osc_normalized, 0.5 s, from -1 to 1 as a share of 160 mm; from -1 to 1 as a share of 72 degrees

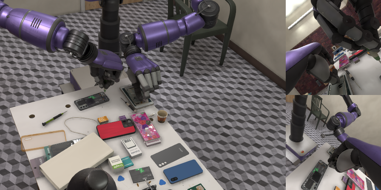R 628 -317 113, -5 2 -100, -16 99 3, 0, tips 28 73 217, 42 90 220, 10 87 218, -18 75 98, -39 73 89. L 764 -168 59, 62 -6 -78, -78 7 -62, 12, tips 29 -54 196, 30 -110 198, 11 -76 130, -17 -70 116, -37 -69 104. Camera 1810 -852 1126, -65 42 -64, 48 87 8

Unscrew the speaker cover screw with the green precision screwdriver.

[-0.022, 0.008, 0.016, -0.011, 0.004, -0.434, 1.00, 0.000, 0.000, 0.000, 0.000, 0.000, 0.000, 0.000, 0.000, 0.000, 0.000, 0.000, 0.000, 0.000, 0.000, 0.000, -0.001, 0.000, 0.000, 0.000, 0.000, 0.000, 0.86, 0.000, 0.000, 0.000, 0.000, 0.000, 0.000, 0.000, 0.000, 0.000, 0.000, 0.000, 0.000, 0.000, 0.000, 0.000]
